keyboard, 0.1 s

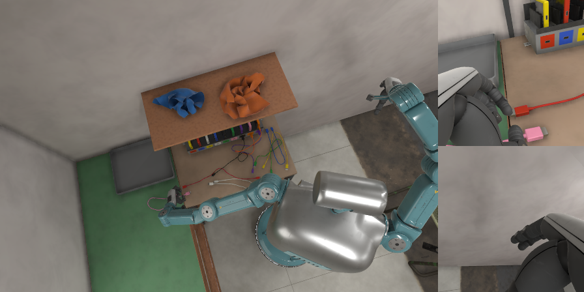R 511 999 517, 0 100 0, 39 0 92, 96, tips 15 -12 123, 21 106 124, 4 106 125. L -353 1612 280, 43 87 25, 49 1 -87, 9, tips 17 -31 106, 18 -64 108, 6 -44 75. Base. Camera 1653, -9 94 33, 100 9 0

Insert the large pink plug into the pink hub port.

-
